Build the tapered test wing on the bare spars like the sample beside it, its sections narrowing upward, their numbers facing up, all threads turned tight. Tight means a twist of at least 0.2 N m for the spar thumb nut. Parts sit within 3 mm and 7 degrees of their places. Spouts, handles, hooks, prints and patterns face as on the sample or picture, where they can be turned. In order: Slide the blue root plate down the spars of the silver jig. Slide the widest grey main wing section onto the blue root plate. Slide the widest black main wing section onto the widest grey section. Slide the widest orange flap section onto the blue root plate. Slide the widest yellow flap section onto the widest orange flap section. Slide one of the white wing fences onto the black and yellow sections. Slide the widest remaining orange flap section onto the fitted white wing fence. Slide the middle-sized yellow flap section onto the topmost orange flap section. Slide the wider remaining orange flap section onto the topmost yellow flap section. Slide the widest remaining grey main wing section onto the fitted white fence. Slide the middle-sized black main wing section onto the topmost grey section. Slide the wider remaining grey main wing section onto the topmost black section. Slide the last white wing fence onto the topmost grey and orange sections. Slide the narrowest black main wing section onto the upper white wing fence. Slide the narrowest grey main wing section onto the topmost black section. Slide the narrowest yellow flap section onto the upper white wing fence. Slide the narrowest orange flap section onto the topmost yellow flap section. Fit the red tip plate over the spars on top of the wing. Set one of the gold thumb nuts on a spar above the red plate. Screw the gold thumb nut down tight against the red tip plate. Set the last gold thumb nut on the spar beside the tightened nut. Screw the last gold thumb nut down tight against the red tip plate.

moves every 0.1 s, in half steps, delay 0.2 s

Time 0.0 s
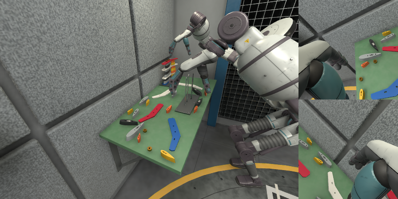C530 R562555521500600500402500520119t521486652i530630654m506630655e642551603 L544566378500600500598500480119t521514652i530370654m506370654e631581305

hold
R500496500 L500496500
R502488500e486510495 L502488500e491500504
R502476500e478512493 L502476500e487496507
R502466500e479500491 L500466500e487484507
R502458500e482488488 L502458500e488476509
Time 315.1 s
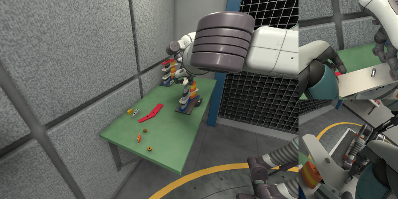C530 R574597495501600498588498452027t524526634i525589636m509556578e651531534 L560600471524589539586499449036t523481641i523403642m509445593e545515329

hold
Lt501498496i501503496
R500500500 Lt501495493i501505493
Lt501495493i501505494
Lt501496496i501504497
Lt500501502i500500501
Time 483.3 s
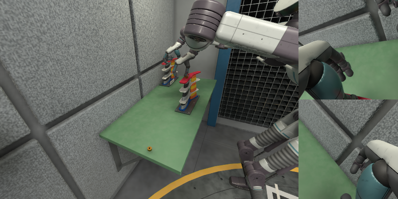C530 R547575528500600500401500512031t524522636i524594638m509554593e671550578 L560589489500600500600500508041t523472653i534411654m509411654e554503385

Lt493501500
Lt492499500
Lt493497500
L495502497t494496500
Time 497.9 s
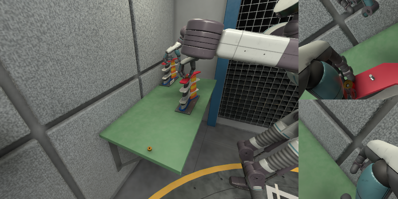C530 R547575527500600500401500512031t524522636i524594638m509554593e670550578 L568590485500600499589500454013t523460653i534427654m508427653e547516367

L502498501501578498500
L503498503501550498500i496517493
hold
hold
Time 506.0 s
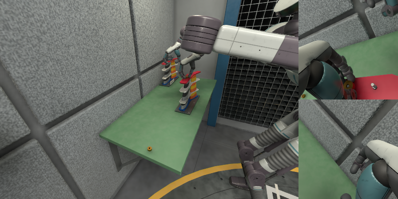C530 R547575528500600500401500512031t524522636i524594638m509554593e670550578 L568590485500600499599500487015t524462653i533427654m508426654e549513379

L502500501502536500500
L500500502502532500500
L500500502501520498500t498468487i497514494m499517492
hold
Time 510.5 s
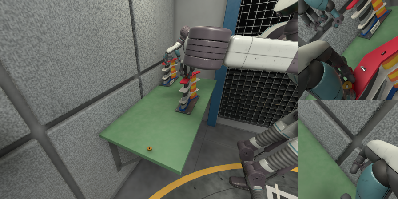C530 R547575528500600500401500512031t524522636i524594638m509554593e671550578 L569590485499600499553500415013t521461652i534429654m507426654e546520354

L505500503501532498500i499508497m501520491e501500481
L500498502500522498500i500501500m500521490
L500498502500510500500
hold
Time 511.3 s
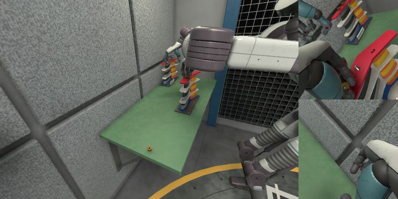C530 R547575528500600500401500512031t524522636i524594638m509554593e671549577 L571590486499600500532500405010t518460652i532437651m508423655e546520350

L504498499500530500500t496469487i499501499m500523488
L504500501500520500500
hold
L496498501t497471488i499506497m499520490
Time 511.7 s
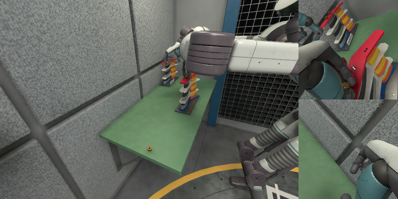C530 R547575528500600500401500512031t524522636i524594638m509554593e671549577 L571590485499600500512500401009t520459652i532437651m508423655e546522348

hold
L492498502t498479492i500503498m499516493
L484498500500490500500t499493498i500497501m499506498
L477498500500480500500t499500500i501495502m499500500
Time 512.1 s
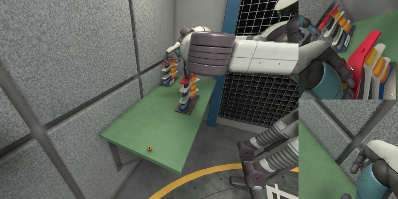C530 R547575528500600500401500512031t524522636i524594638m509554593e671549577 L572590485500600500510500401005t518458651i531443648m511423655e546523348

L477498500500484500500t498500500i500495502m499500500
Lt497500499m499500499
L483488498t497500499i500495502m499500499e504480499
L483474498498498500500t497502499i501492502m499498499e504476499
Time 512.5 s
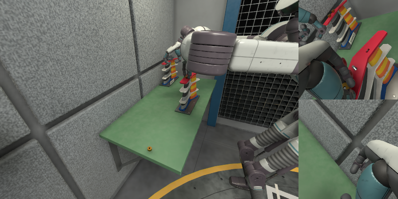C530 R548575528500600500401500512031t524522636i524594638m509554593e671549577 L571590485500600501519500402010t520461652i531441649m511421655e546523348

L484468500t499506500i501482504m499495499e504478499
L486472502t502509501i501478504m499492500
L496482501t503507501i502482503m499495500
Li501491502m500498500
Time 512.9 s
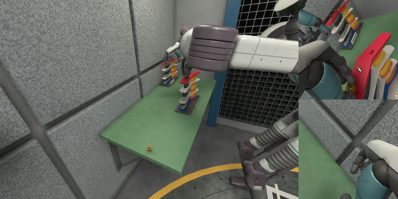C530 R547575528500600500401500512031t524522636i524594638m509554593e671550578 L568585485500600500520500402022t518465652i532428652m509417654e547519347

Lt502501501i501497501
hold
hold
hold
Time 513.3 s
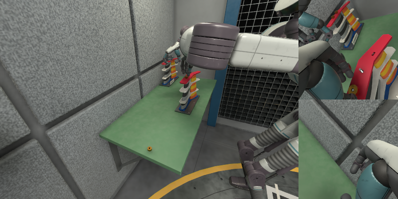C530 R547575528500600500401500512031t524522636i524594638m509554593e671549577 L569584485500600500520500402036t521470653i533414655m509414654e547518347

L500500498
L497498497
hold
hold
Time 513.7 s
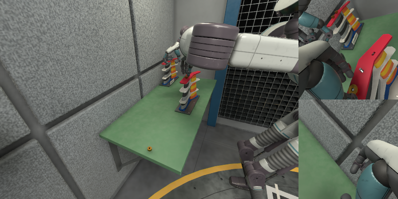C530 R547575528500600500401500512031t524522636i524594638m509554593e671549577 L568584485500600500520500402036t521470653i533414655m509414654e547518347

hold
L497490497500498500500
L493482487500494500500
L473490459500484500500
L451504430500472500500e511498431
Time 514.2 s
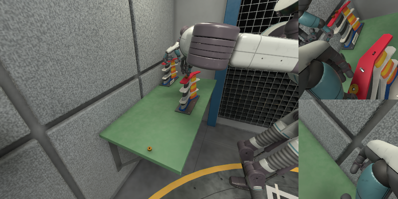C530 R547575528500600500401500512031t524522636i524594638m509554593e671549577 L568583485500600500521500402036t521470653i533414655m509414654e547518347

L433514410500464500500e516500409
L429518402500460500500e520506408
L429522401500456500500e522514410
L431522402500454500500e524514417
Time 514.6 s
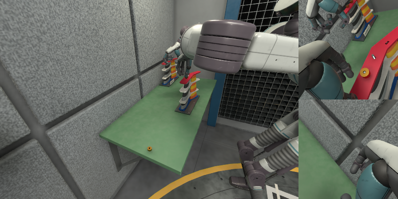C530 R547575528500600500401500512031t524522636i524594638m509554593e671550578 L558583472500600500538500408036t521470653i533414655m509414654e550517333

L433528401498452500500e524516426
L437534401498450500500e524518434
L439534400499450502500e525520438
L443540399498448500500e524524442
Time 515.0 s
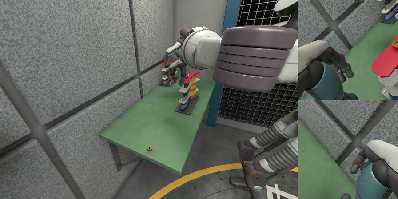C530 R547576528500600500401500512031t524522636i524594638m509554593e671550577 L543588450501600501567500426036t521470653i533414655m509414654e555521314

L447544398498448500500e524526448
L451552399498448500500e523526453
L454558400498448500500e521530460
L453560405498448500500e519530462
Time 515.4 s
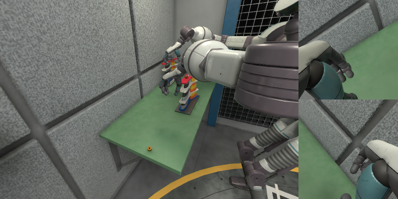C530 R547575528500600500401500512031t524522636i524594638m509554593e671549578 L531596428501600501590500457036t521470653i533414655m509414654e560526301

L451562407498448500500e515530471
L449564408498448500500e513528478
L448574410496450501500e508536483
L445570415497452503500e504530493
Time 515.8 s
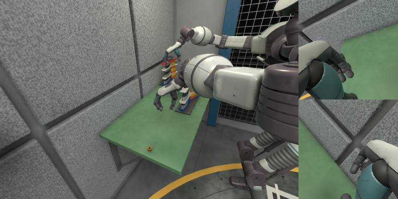C530 R547575528500600500401500512031t524522636i524594638m509554593e671549578 L520608408500600502600500494036t521470653i533414655m509414654e565532292

L446576419498454500500e502528493
L445574421498456500500e501528496
L448568427498462500500e500530500
L455560437498468500500e499526502
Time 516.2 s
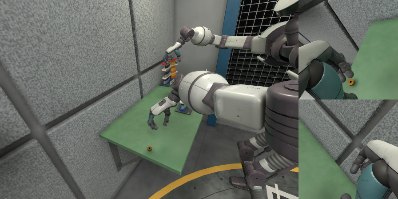C530 R547575528500600500401500512031t524522636i524594638m509554593e671549577 L509624389500600501595500530036t521470653i533414655m509414654e567539288

L465548451498476500500e499520502
L475534467499484502500e499514502
L485518481500490502500
L494510491
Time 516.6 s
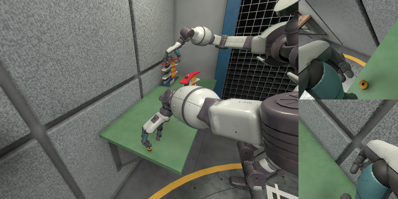C530 R547575528500600500401500512031t524522636i524594638m509554593e671549577 L499637375501600500585499552036t521470653i533414655m509414654e567545288

hold
L500502500498500500500
L500500500
hold
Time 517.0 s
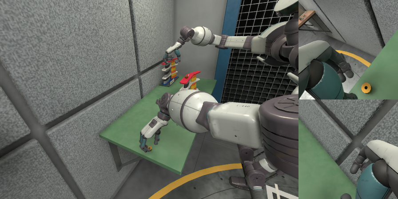C530 R547575528500600500401500512031t524522636i524594638m509554593e671549578 L497640372500600501583500556036t521470653i533414655m509414654e567546288

hold
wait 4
L496504507
L492512517
L488522526
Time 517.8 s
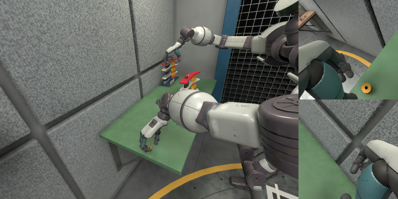C530 R547575528500600500401500512031t524522636i524594638m509554593e671549577 L497640372500600500583500556036t521470653i533414655m509414654e567546288

L485530529
L487538520
L492542510e488514519
L499532502
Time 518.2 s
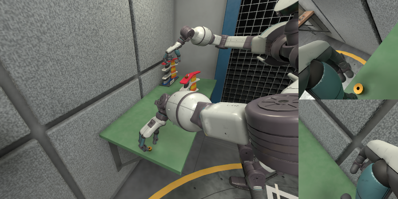C530 R547575528500600500401500512031t524522636i524594637m509554593e671549578 L495644377500600500583500556036t521470653i533414655m509414654e564548294

L500516500
hold
hold
hold
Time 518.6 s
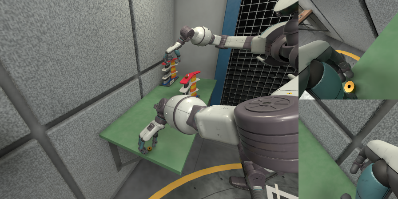C530 R547575528500600500401500512031t524522636i524594638m509554593e671549577 L494651378500600500583500556036t521470653i533414655m509414654e562551296

L500502502
L500504500
L500506500500502498500
L500506500
L500506500
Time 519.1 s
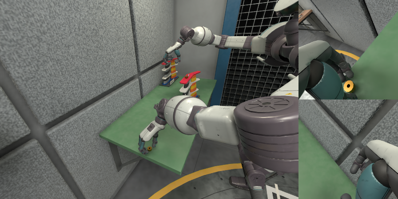C530 R547575528500600500401500512031t524522636i524594638m509554593e671549578 L494651378500600500583500556036t521470653i533414655m509414654e562551297

L500506500
L500506500
L500500500
hold
hold
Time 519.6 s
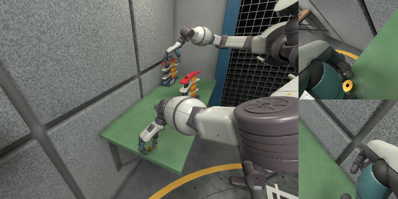C530 R547575528500600500401500512031t524522636i524594638m509554593e671549577 L494652378501600500583500556036t521470653i533414655m509414654e562552297

hold
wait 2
L501498498500500502500
Lt500498500i500502500m500502500
Lt500495500i500505500m500505500
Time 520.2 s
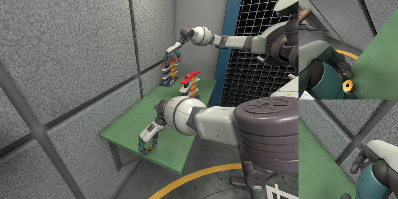C530 R547575528500600500401500512031t524522636i524594638m509554593e671549578 L494652378500600500583500556036t521470653i533414655m509414654e562552297

Lt500495500i500505500
Lt500495500i500506500m500505500
Lt500496500i500506500m500505500
Lt500496500i500506500m500505500
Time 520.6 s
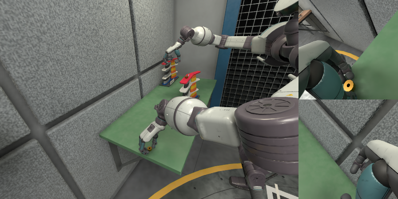C530 R547575528500600500401500512031t524522636i524594638m509554593e671549578 L494652378500600500583500556027t521466653i533419655m509418654e562552296

Lt500496500i500506500m500505500
Lt500501500i500501500m500505500
Lm500502500
Lt501491498i499505499m499502499
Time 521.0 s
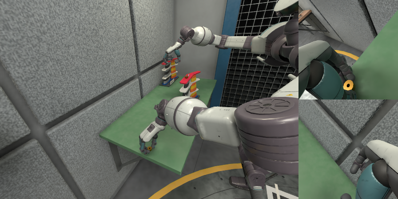C530 R547575528500600500401500512031t524522636i524594638m509554593e671549578 L494652378500600500583500556020t521464654i534424655m509423655e562552296

Lt502483496i499509498m499504498
L500500500
Li499509497m500506497
Lt501485496
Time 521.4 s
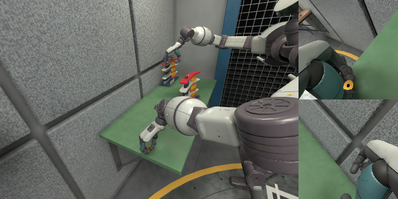C530 R547575528500600500401500512031t524522636i524594638m509554593e671549578 L494652378500600500583500556017t521462653i534425655m509425655e562552296

Li498510497
Lt502484496
hold
L500498500m500506498
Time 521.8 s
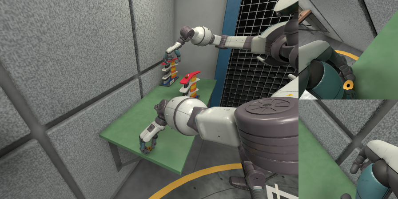C530 R547575528500600500401500512031t524522636i524594638m509554593e671549577 L494652378500600500583500556017t521462653i534425655m509425654e562552296

L500486500t502483495
L503468503
L514448521t502482495i498511496m499507497
L528434544502504500500e494472508
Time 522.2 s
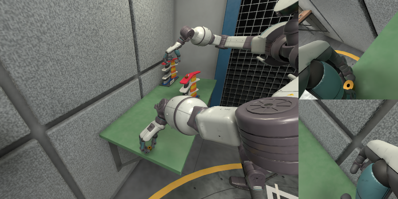C530 R547575528500600500401500512031t524522636i524594638m509554593e671549578 L494650378500600500583500556017t521462653i534425655m509425654e563551296

L542432568500510500500t503481495m499508497e487470520
L552438584500514500500t503480494i498512496e481474530
L558446590500514498500e476480541
L558446590500516498500e476480543
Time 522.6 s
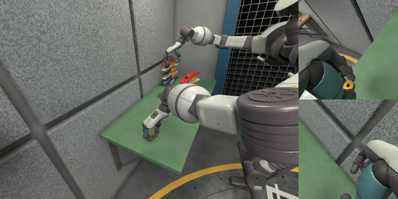C530 R547575528500600500401500512031t524522636i524594637m509554593e671549577 L501636389499600501586500551016t521462653i534425655m509425654e561546297

L558444590500518498500e476478550
L558442590500518498500e475476554
L558440588500518500500e475472556
L557438586500518500500e477470555
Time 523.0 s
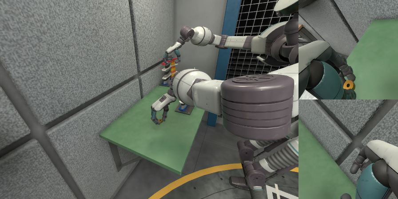C530 R547575528500600500401500512031t524522636i524594638m509554593e671549577 L514624408500600500591500541016t521462653i534425655m509425654e556542306

L557434585500518498500e480468557
L557432585500518498500e481464561
L556430581500518500500e483466562
L558430580500520498500e486462559
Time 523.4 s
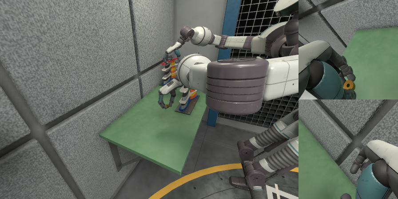C530 R547575528500600500401500512031t524522636i524594637m509554593e671549578 L526610427499600500596500528016t521462653i534425655m509425654e551535319

L558428582501520498500e489458563
L558434582502518500500e490462573
L559440584500518500500e490464575
L560442588500518498500e494464580
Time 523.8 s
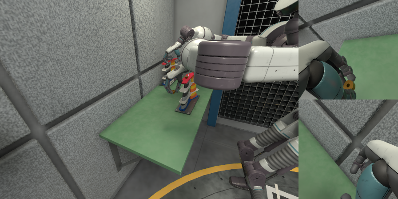C530 R547575528500600500401500512031t524522636i524594638m509554593e671549577 L539595444500600501599500514016t521462653i534425655m509425654e548527332

L561446592500518500500e497464585
Re500502500 L565462593500518500500e499476593
L568474596500516500500e501482599
L566482597501516498500e505490598
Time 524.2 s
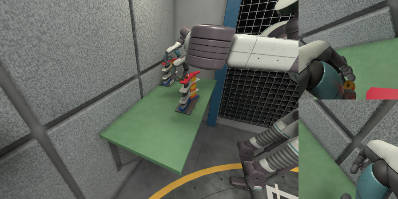C530 R547575528500600500401500512031t524522636i524594638m509554593e671549577 L552583463499600500600501500016t521462653i534425655m509425654e547519350

L561486594502514500500e510488595
L556496583500512500500
L548500568500510500500
L539504554502506500500
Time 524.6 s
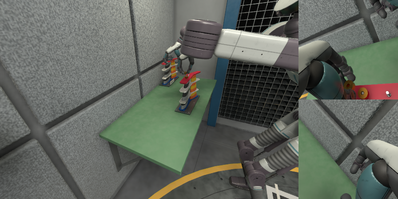C530 R547575528500600500401500512031t524522636i524594638m509554593e671549577 L566580484500600500599500489016t521462653i534425655m509425654e548516372

L524504537
L514510521e506498525
L506510509e503498512
L502506501
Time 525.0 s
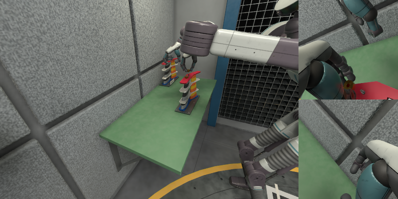C530 R547575528500600500401500512031t524522636i524594638m509554593e671549577 L574580494500600500599500486016t521462653i534425655m509425654e550516386

hold
hold
hold
hold
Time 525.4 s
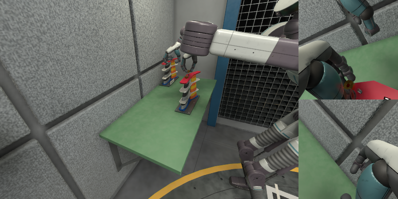C530 R547575528500600500401500512031t524522636i524594638m509554593e671550577 L574582495500600501599500486016t521462653i534425655m509425654e550516387

hold
L501502504
L503502505
L506504507
L504502507500502500500
L503502505
